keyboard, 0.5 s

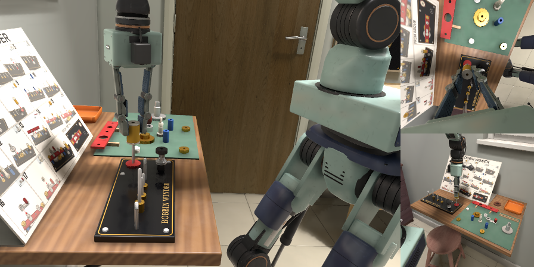R -121 230 645, 0 100 0, 85 0 52, 26. Base. Camera 1137, 3 35 94, 100 -7 0

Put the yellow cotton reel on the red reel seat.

> a1 f6 x3
